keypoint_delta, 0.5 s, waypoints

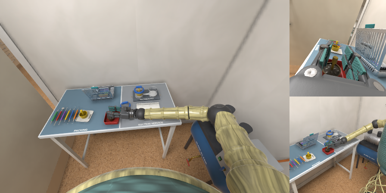R -254 664 539, -100 -3 8, 8 0 100, 38. Camera 754, 0 69 73, 100 0 0

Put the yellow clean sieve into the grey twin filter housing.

R460408498499558489516569539
